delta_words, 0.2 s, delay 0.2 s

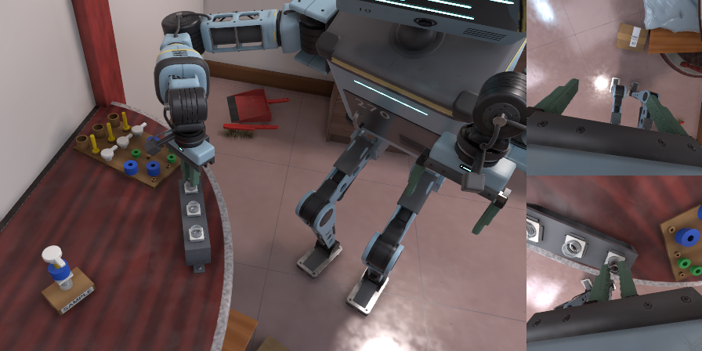R -110 708 693, -1 100 1, -74 -1 67, 16. L 349 508 465, 0 100 0, -77 0 63, 110. Base. Camera 805, 6 70 71, 100 -9 0

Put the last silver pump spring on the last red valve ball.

R right 0 open 12 B500500500
